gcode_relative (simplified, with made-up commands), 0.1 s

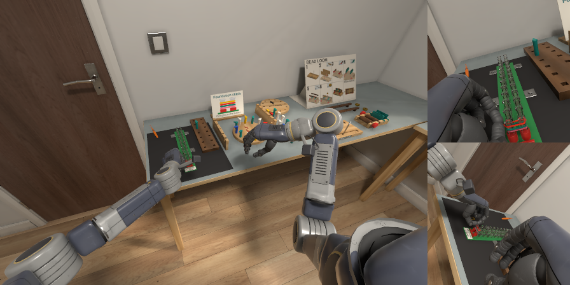R 493 -293 172, 22 27 -94, 60 72 35, 14, tips 15 32 124, 21 62 126, 3 62 125, -13 62 122, -27 64 110. L 664 -73 26, 39 -37 -84, -92 -17 -35, 0, tips 17 -40 107, 19 -50 108, 6 -45 64, -10 -43 57, -22 -42 52. Base. Camera 113 -28 597, 72 -24 -65, -32 -95 0

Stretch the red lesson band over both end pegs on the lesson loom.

T2 G91 G1 X-2.6 Y0.3 Z-2.7
